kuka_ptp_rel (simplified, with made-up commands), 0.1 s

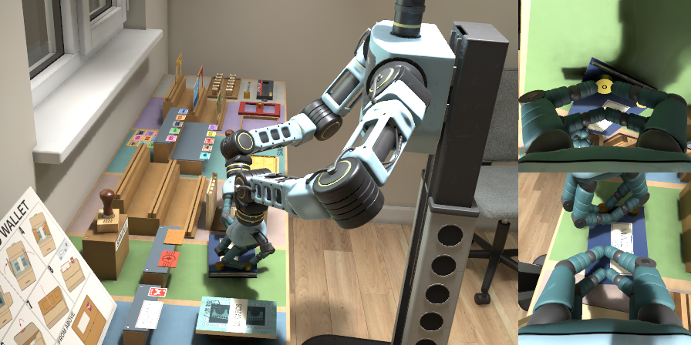R joints 29 6 -54 81 64 -68 30, 379 140 44, -18 68 -71, 97 25 0, 0, tips 18 -6 130, 19 7 130, -19 8 129, -19 -5 129. L joints 39 68 -76 120 56 -62 -86, 360 234 13, 10 -13 -99, 79 62 0, 13, tips 19 14 107, 19 -15 108, -19 -5 103, -19 6 103. Torso joints 711. Base. Camera 207 1393 795, 10 -90 -42, -99 -13 6

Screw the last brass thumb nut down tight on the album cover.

R: PTP_REL {A1 0.03, A2 -0.04, A3 0.00, A4 -0.06, A5 0.01, A6 0.00, A7 -0.01}
L: PTP_REL {A1 0.00, A2 0.00, A3 0.01, A4 -0.04, A5 0.05, A6 0.01, A7 -0.06}
L: GRIP(0.2)
